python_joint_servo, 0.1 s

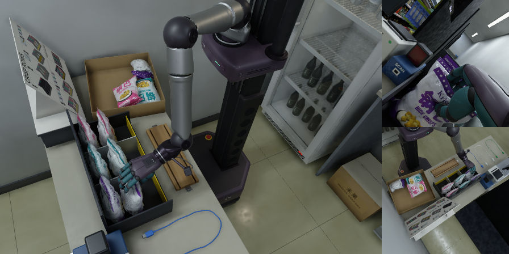R joints -29 78 18 85 32 -60 -34, 600 353 970, 53 0 -85, 82 26 52, 41, tips 15 18 124, 21 74 125, 4 74 126, -13 75 121, -27 77 109. Torso joints 919. Base. Camera 683 838 1896, -32 -55 -77, -90 42 8
arm.servo_j([-0.503, 1.359, 0.310, 1.476, 0.552, -1.055, -0.600])
arm.gripper.move(0.041)
arm.move_thumb(0.015, 0.018, 0.124)
arm.move_index(0.021, 0.074, 0.125)
arm.move_middle(0.004, 0.074, 0.126)
arm.move_ring(-0.013, 0.075, 0.121)
arm.move_little(-0.027, 0.077, 0.109)
torso.move(0.919)
base.move(0.000, 0.000, 0.000)

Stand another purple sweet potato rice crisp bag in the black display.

arm.servo_j([-0.503, 1.360, 0.310, 1.475, 0.552, -1.056, -0.600])
arm.move_thumb(0.015, 0.019, 0.125)
arm.move_index(0.021, 0.075, 0.125)
arm.move_middle(0.004, 0.074, 0.125)
